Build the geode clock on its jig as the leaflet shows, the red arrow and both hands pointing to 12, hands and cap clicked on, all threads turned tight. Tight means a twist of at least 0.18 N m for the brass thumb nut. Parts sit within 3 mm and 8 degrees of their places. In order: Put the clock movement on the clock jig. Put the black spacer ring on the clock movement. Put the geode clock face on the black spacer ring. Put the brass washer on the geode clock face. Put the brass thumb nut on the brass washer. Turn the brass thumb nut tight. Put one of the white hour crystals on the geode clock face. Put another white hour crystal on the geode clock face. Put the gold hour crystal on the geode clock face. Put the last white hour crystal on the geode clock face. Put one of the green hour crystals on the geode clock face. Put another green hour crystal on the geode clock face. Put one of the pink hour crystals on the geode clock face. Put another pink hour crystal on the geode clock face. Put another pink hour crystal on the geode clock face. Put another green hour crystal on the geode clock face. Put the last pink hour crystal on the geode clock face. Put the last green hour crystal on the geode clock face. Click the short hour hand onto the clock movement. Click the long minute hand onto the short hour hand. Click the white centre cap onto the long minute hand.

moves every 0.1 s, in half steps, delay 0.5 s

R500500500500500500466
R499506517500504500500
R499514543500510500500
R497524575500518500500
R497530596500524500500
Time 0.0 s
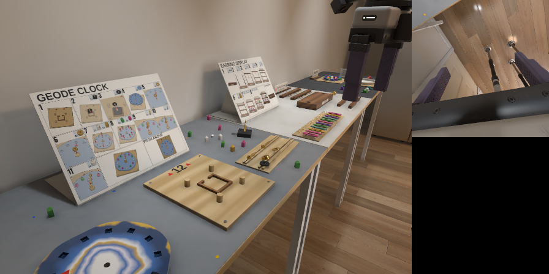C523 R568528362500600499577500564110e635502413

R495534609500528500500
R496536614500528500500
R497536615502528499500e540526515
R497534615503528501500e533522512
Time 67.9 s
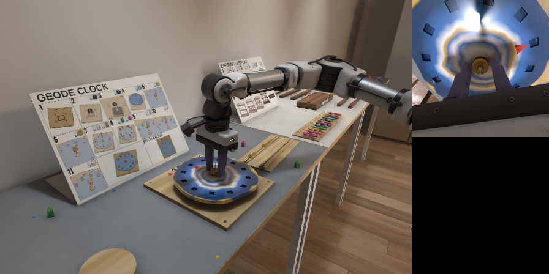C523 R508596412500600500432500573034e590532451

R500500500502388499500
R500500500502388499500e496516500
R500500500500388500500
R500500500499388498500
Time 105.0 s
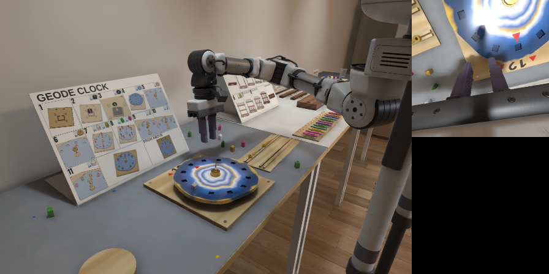C523 R505584446509599491432500427028e574538506

R522518616509506506500
R520536608
R518550597504504502500
R512558565
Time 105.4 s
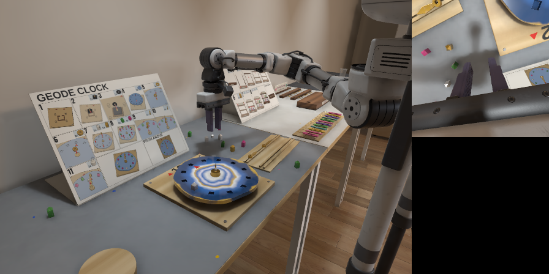C523 R508584467505600495429500429028e587535510

R508552535
R502534511
hold
hold
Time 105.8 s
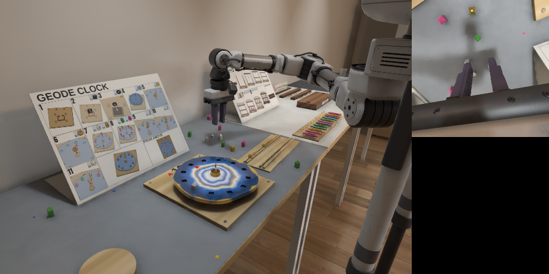C523 R513588490501600499427500432028e600537513

hold
hold
R502516499500486500500
R503532498500474500500
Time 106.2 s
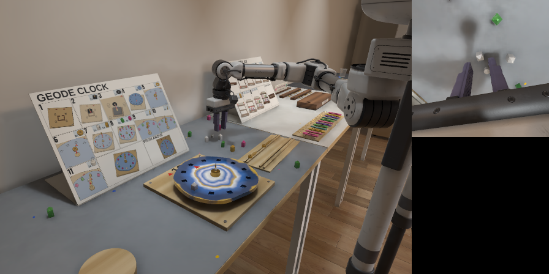C523 R515598499500600500426500433028e604542514

R505538497499478498500
R503532498
R500522500500498500500
R500514500
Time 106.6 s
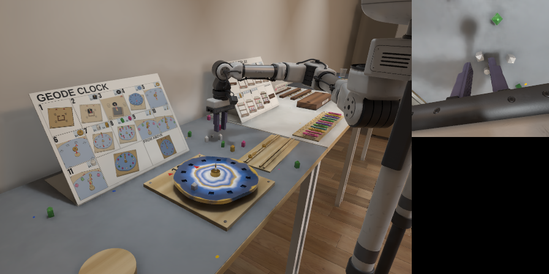C523 R515598499500600500426500432028e604542514

hold
hold
hold
R500500500500500500472
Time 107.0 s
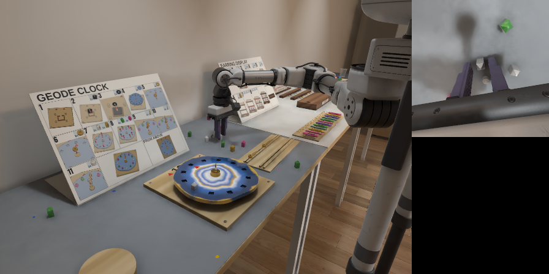C523 R515605499501600500435500424028e605546514

hold
hold
hold
hold
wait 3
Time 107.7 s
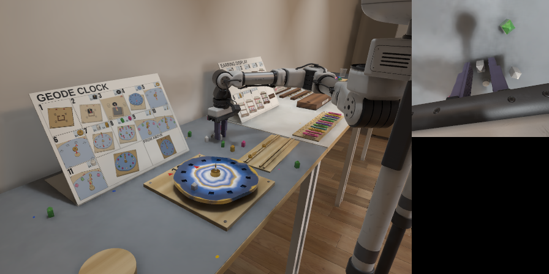C523 R515606499500600500435500424028e605546514

R500468493e497492499
R502440480
R504426450
R510436421
R511454397500498500500
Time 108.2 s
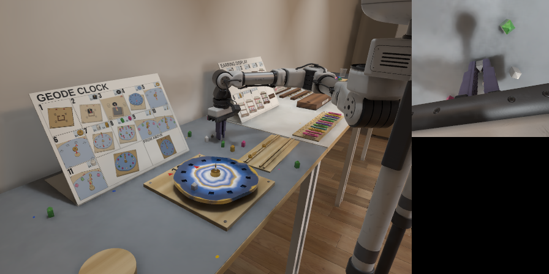C523 R515606499500600500435500424011e605546514

R512472387
R511488382
R511494382
R513498381498498501500
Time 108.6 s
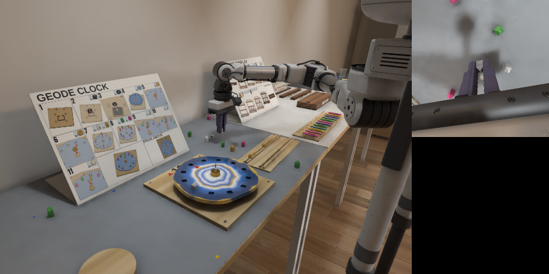C523 R516597494500600500435500424011e604543514

R513500381e440496488
R513502381499498498500
R512502379499498498500
R511500382
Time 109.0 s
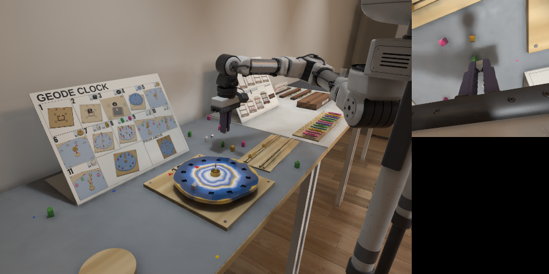C523 R518589470500600501436500423011e597537512

R513500381498498501500
R513500381498496501500
R512502379e403490447
R511504382
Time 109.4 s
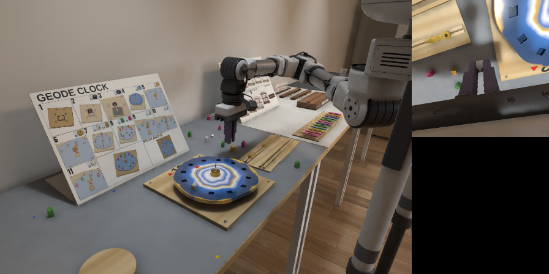C523 R521589449500600500437500423011e587535510

R512506387
R510510407
R508512429
R505510462
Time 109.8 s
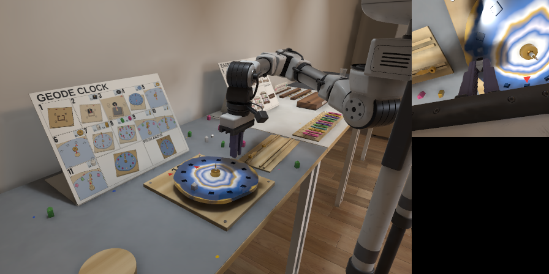C523 R524589425500600500438500422011e570531503

hold
hold
hold
hold
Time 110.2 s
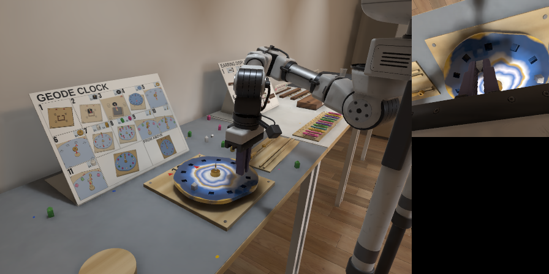C523 R526591403500600501438501421011e551528489

hold
R500504500500498500500
R500508500
R500510500
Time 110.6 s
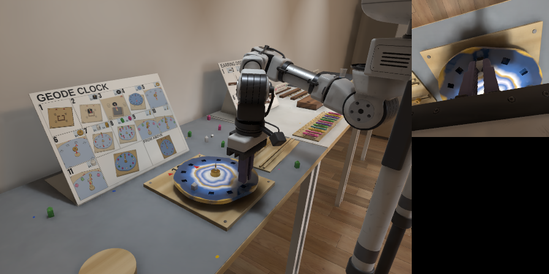C523 R527592398500600500438500421011e547528486

R500512500
R501512502
R501512502
R500512500
R500512500
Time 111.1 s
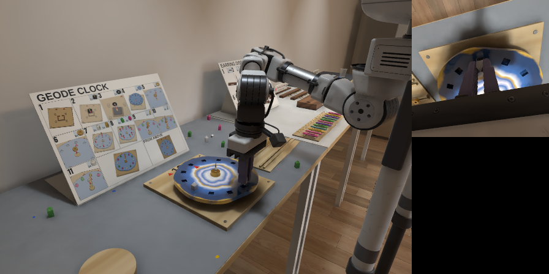C523 R527593398500600500439500421011e547529486

R500510500
hold
hold
R500502500500500500511
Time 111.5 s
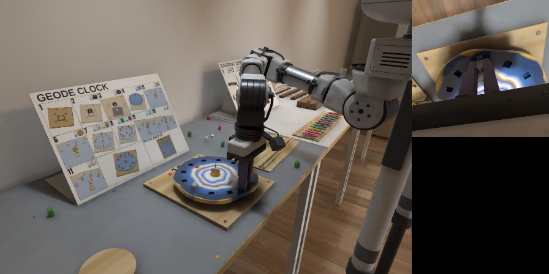C523 R527595398500600500439500421011e547530486

hold
hold
hold
hold
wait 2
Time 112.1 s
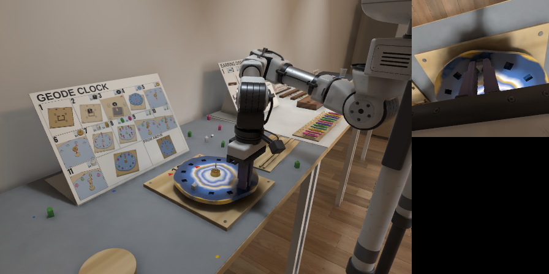C523 R527597398500600500439500421011e547531486

hold
R500470504
R501442516500502500506
R498440553500506500500e550486542
R499460593500510500500
R497482617500514500500
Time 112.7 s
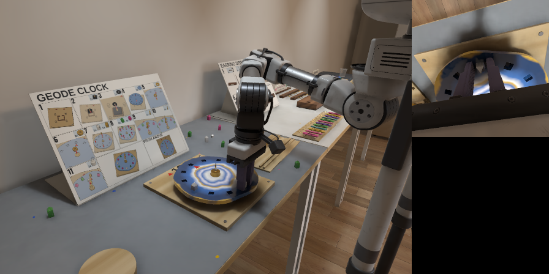C523 R527597398500600500439500421022e547531486

R500492620500518500500
R500498620502520499500
R498500621502520499500
R498502621502518499500
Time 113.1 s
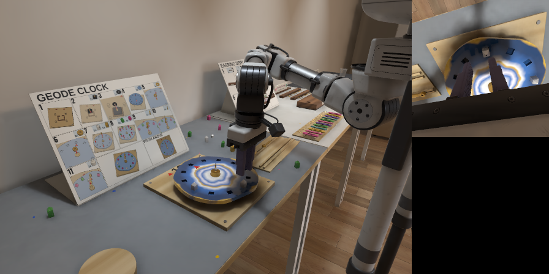C523 R527588405500600500437500422028e551527489

R500504620500518500500e599522535
R500508620500520500500e592526527
R498512621502520499500e584524521
R499526616502514499500
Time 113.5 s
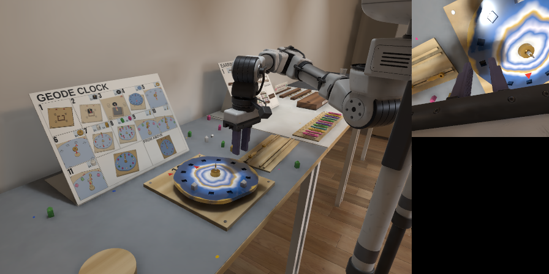C523 R526586429500600500428500431028e573530504

R498538607502510499500
R500548575
R499548543
R499532517
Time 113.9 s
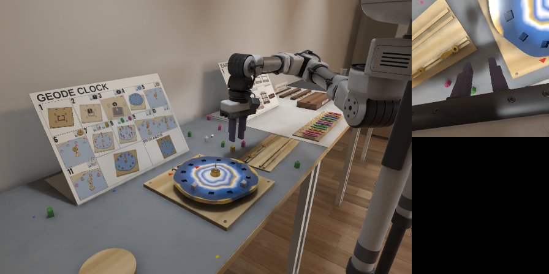C523 R526587453500600499419499441028e593534511

hold
R500502500
hold
hold
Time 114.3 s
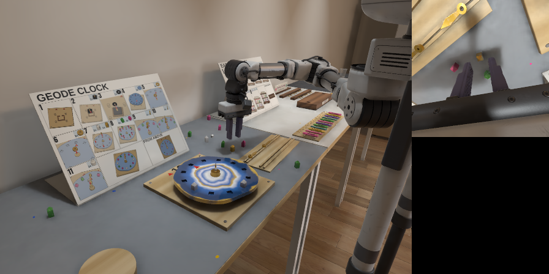C523 R526595472501600499416500446028e605539513

R501516497500486500500
R500530496500476500500
R500538496500480500500
R500532496
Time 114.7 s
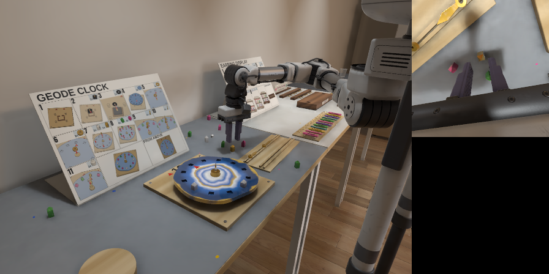C523 R526598473500600500416500446028e607541514

R501522497
R500512500
hold
hold
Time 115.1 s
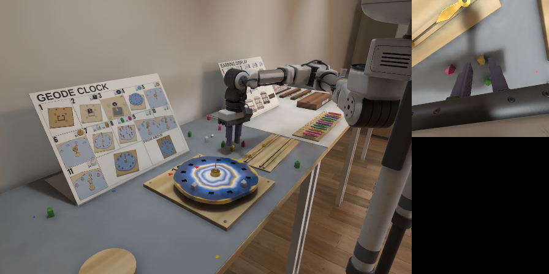C523 R526602472500600500422500438028e606543514

R500500500
R500500500500498500472
hold
hold
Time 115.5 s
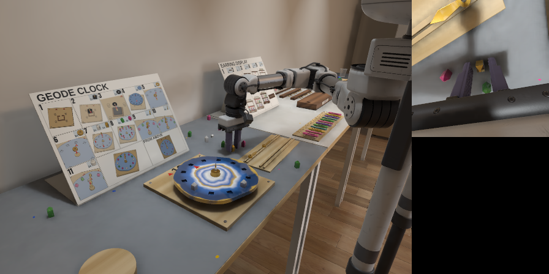C523 R526606472500600500423500436028e606545514

hold
hold
hold
hold
hold
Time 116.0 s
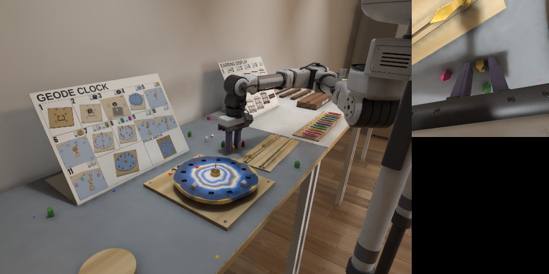C523 R526606472500600500423500436028e606546514

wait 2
R498472497
R493446488
R477430467
R460434447500498500500e433470490
R446448428500492500500
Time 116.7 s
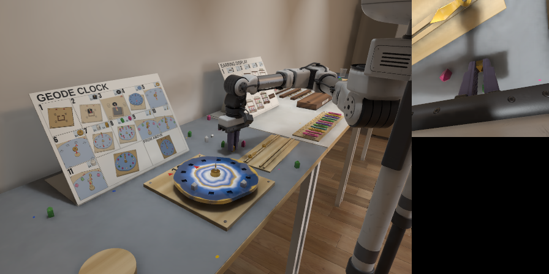C523 R526606472500600500423500436011e606546514

R439468418498486501500
R436484413500484500500
R433492412500484500500
R433498412500484500500
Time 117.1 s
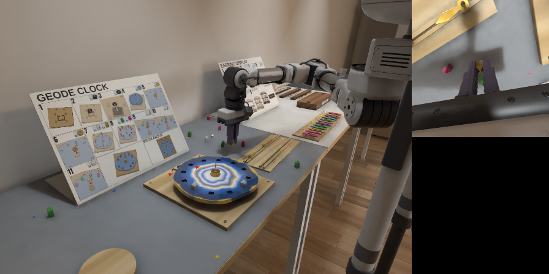C523 R523595468500600500423500436011e599539513

R435500411499486503500
R436502413499486503500e407504449
R438506416498488501500
R449512433
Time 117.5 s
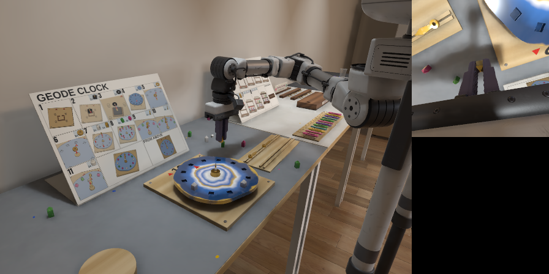C523 R512589454500600500429500430011e584536509

R463514452
R482508476
hold
R499500498
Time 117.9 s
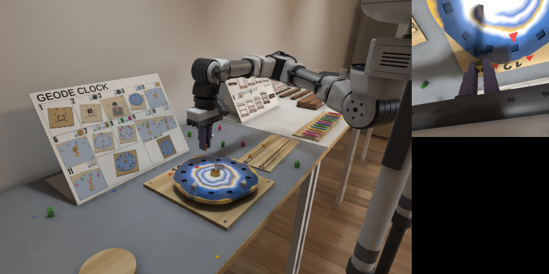C523 R499589436500600500436500423011e563535500

R500500500
hold
R500502500500498500500
R497506499
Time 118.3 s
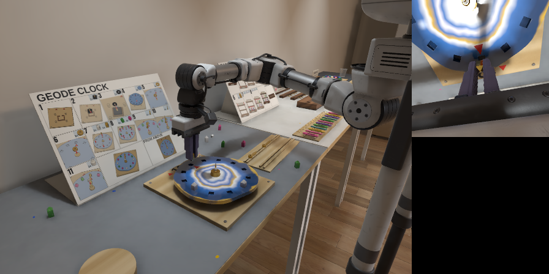C523 R491591426500600500439500421011e552536492

R497510499
R498512501
R500512500
R500512500
R500512500
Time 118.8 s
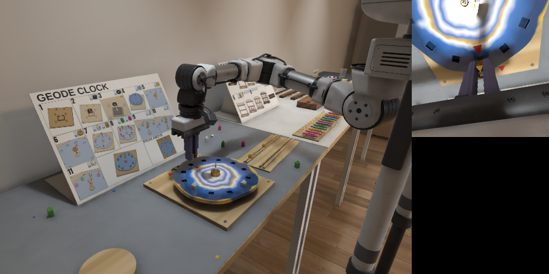C523 R491592425500600500439500421011e552536492

R500512500
R500512500
R500508500
hold
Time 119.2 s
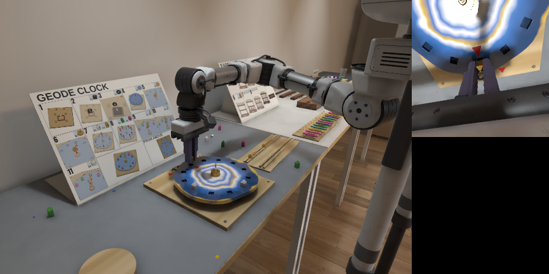C523 R491594425500600500439500421011e552537492

R500500500
hold
hold
R500500500500500500511
